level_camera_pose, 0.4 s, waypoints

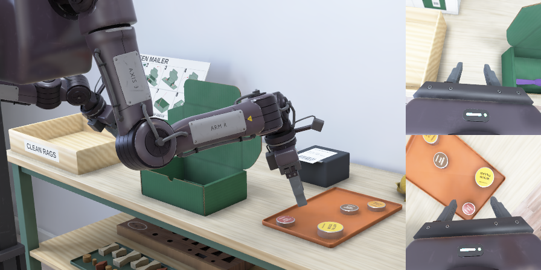R 200 543 1411, 30 95 -2, -6 0 -100, 80. L -244 498 1797, 47 74 48, 71 0 -70, 50. Base. Camera 631, -1 27 96, 100 4 0
R550636603530595498494500400080 L439624699547574548571500430050 B500500500

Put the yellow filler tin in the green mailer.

R561639593530595493477500403080 L439624699547574547571499430050
